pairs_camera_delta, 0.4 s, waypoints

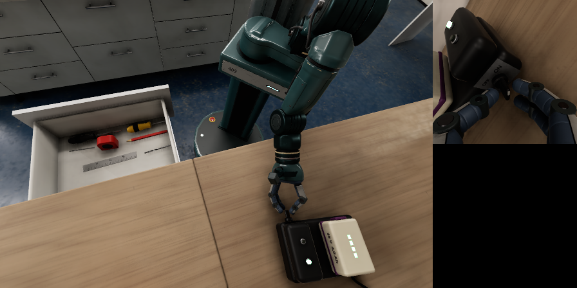R 186 169 510, 5 99 13, -77 -5 64, 13, tips 0 -13 121, 10 14 123, -10 15 123. Camera 758, 9 -42 -90

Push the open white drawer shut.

position x=-63 y=-12 z=-39 rotation rx=+0.0 ry=-0.4 rz=-0.6 grip=+1 thumb thumb_x=+0 thumb_y=-1 thumb_z=+0 index index_x=+0 index_y=+0 index_z=+0 middle middle_x=+0 middle_y=-1 middle_z=+0
